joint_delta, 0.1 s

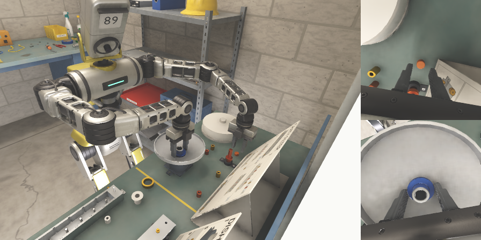R joints 92 3 -95 86 -88 86 -93, 404 66 88, 0 0 -100, 7 100 0, 55. L joints 89 41 -99 66 93 -80 -64, 553 301 47, 0 0 -100, 100 2 0, 34. Torso joints 417. Base. Camera 824 -459 668, -53 65 -54, 76 65 4

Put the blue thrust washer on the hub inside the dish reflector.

R499501499500499499499512 L500499500499500500500500
